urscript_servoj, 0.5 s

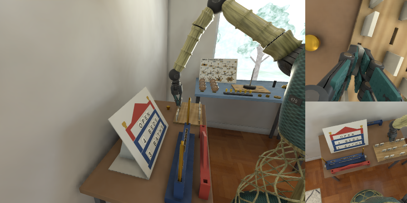R joints 135 27 -7 110 -45 -36 -65, 616 -481 62, -17 -14 -98, -98 15 14, 7. Torso joints 614. Camera 671 581 515, 13 -91 -39, -99 -13 -2
servoj([2.3594, 0.4651, -0.1149, 1.9120, -0.7854, -0.6284, -1.1294])
rq_move(239)
set_torso([0.614])

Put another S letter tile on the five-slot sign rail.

servoj([2.4602, 0.3797, -0.0409, 1.9732, -0.7265, -0.6945, -1.0631])
rq_move(255)
